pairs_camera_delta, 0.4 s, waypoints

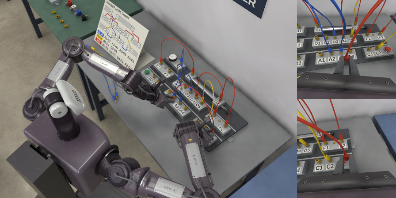R 281 153 1377, 65 6 76, 54 66 -51, 12. L 110 3 1476, 68 18 71, 39 73 -56, 12. Base. Camera 1333, -4 -59 -80

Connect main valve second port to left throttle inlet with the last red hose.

R: position x=+0 y=+0 z=+0 grip=-12 | L: position x=+0 y=+0 z=+0 rotation rx=+0.1 ry=+0.0 rz=+0.0 grip=-12 | base forward=+43 left=+121 turn_left=-4.8
